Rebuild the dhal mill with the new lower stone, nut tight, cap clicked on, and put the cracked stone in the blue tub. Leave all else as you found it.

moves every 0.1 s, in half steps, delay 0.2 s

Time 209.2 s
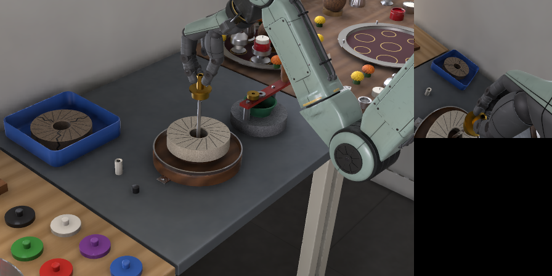C533 R505663554497600500424498565004t519543648i531567649m508566649r486551567e579659491

R502562501
R500562500
R500558500
R500552500
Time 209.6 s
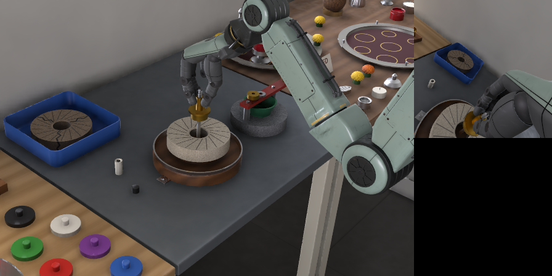C533 R505677554497600500424498565004t519543648i531567649m508565649r486551567e584662485

R501536498i499496499
R500520500
R500514500
R500512500
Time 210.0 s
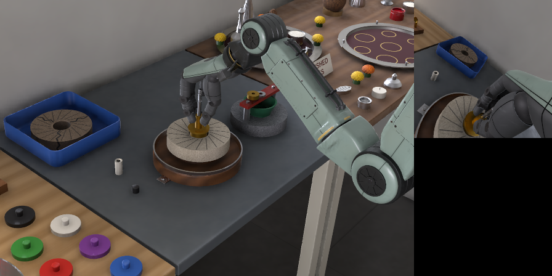C533 R505684554497600500424498565004t519543648i531567650m508565649r486551567e587663482

hold
hold
hold
R500500500t500507498i499498499m500496498
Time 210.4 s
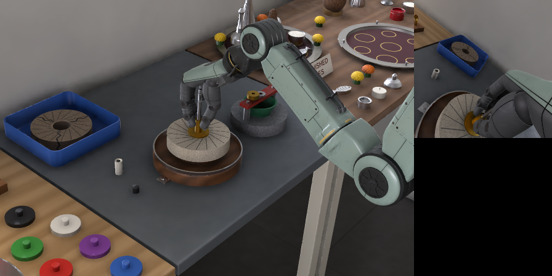C533 R505685554497600500424497565004t519543648i531567650m508566649r486551567e588663482

Rt500499500i500499500m500499500
Ri500501500m500501500
Ri500501500
Rt500500499i500501500m500501500
Rt500499500i500502500m500502500
Rt500495500i500506500m500506500r500500501
Rt500492500i500510500m500512500r500498506
Rt500494500i500508500m500509500r500497508
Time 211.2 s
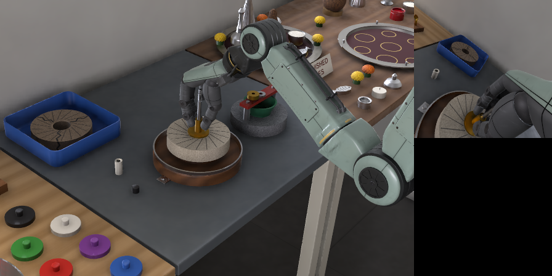C533 R505685554497600500424497565014t519538648i531572650m508571649r486551568e588663482

Rt500498500r500497508
Ri499501500r500499506
Rr500500504
Rr500500503
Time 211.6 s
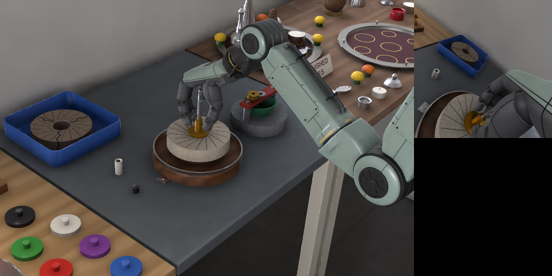C533 R505685554497600500424497565024t519535648i531578650m508578649r486548577e588663482

Rr500500502
hold
hold
R500480500
R500458500
